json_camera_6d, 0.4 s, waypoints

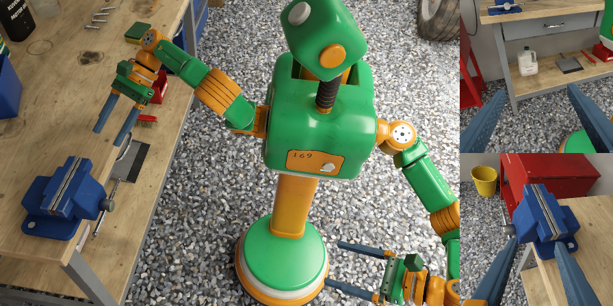R -274 -42 847, -50 86 10, -83 -51 21, 48. L 231 239 811, -83 -12 55, 45 -73 51, 80. Camera 1709, 0 -62 -78
{"right": {"position": [-0.274, -0.042, 0.847], "rotation": [-0.236, -0.019, -0.972, -0.832, -0.513, 0.212], "gripper": 0.048}, "left": {"position": [0.231, 0.239, 0.811], "rotation": [-0.339, -0.670, -0.660, 0.448, -0.732, 0.513], "gripper": 0.080}}

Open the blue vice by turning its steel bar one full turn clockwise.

{"right": {"position": [-0.283, -0.014, 0.834], "rotation": [-0.411, -0.127, -0.903, -0.647, -0.656, 0.387], "gripper": 0.016}, "left": {"position": [0.231, 0.239, 0.811], "rotation": [-0.338, -0.671, -0.660, 0.448, -0.731, 0.514], "gripper": 0.080}}
